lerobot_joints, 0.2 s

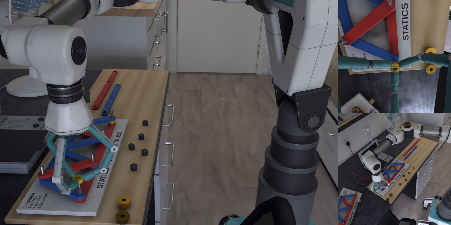R joints 100 -1 -103 64 -82 79 114, 566 168 51, 0 0 -100, -66 75 0, 15, tips 0 -14 166, 13 7 167, -11 7 167. Torso joints 257. Base. Camera 495 778 513, -16 -88 -44, -98 19 0
{"j1.pos": 99.7, "j2.pos": -1.1, "j3.pos": -103.0, "j4.pos": 64.5, "j5.pos": -82.2, "j6.pos": 79.1, "j7.pos": 113.5, "grip.pos": 8, "thumb_x.pos": 0.0, "thumb_y.pos": -13.6, "thumb_z.pos": 166.3, "index_x.pos": 12.6, "index_y.pos": 7.4, "index_z.pos": 167.0, "middle_x.pos": -11.4, "middle_y.pos": 6.8, "middle_z.pos": 167.1, "t1.pos": 256.5, "forward.pos": 0.0, "left.pos": 0.0, "turn_left.pos": 0.0}

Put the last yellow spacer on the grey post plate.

{"j1.pos": 99.3, "j2.pos": -1.1, "j3.pos": -103.2, "j4.pos": 64.4, "j5.pos": -82.4, "j6.pos": 78.8, "j7.pos": 113.5, "grip.pos": 0, "thumb_x.pos": 0.0, "thumb_y.pos": -10.4, "thumb_z.pos": 164.5, "index_x.pos": 7.0, "index_y.pos": 4.4, "index_z.pos": 164.0, "middle_x.pos": -6.7, "middle_y.pos": 5.1, "middle_z.pos": 165.0, "t1.pos": 256.5, "forward.pos": 0.0, "left.pos": 0.0, "turn_left.pos": 0.0}
